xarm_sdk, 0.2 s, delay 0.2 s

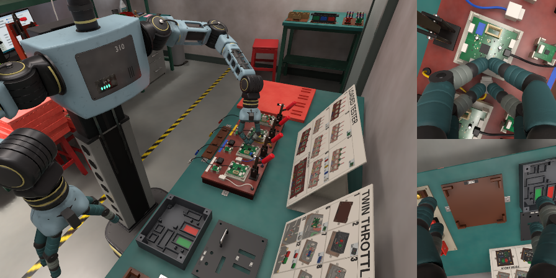R 417 -360 258, 0 0 -100, 0 100 0, 112, tips 19 -66 131, 19 66 131, -19 66 131, -19 -66 131. L 450 289 69, 19 -33 -92, -87 -50 0, 0, tips 19 8 130, 19 -5 131, -19 -8 131, -19 9 131. Base. Camera 787 -400 707, -48 60 -64, 81 59 -5
right.set_servo_cartesian([417.3, -360.0, 257.7, 179.9, -0.1, 180.0])
right.set_gripper_position(850)
right.move_thumb(18.6, -65.8, 131.2)
right.move_index(18.6, 65.7, 131.2)
right.move_middle(-18.6, 65.7, 131.2)
right.move_ring(-18.6, -65.7, 131.2)
left.set_servo_cartesian([449.6, 289.2, 68.6, 179.9, -22.6, -60.2])
left.set_gripper_position(0)
left.move_thumb(18.6, 8.2, 130.4)
left.move_index(18.6, -4.9, 130.6)
left.move_middle(-18.6, -8.2, 131.2)
left.move_ring(-18.6, 8.7, 131.3)
base.move(0.0, 0.0, 0.0)

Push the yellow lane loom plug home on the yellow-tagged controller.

right.set_servo_cartesian([417.5, -359.6, 257.7, 179.9, -0.1, 180.0])
left.set_servo_cartesian([449.8, 289.4, 68.0, 179.8, -22.8, -60.1])
left.set_gripper_position(21)
left.move_thumb(18.6, 13.2, 130.4)
left.move_index(18.6, -10.9, 130.6)
left.move_middle(-18.6, -11.1, 130.2)
left.move_ring(-18.6, 10.7, 130.3)
base.move(0.0, 0.1, 0.0)
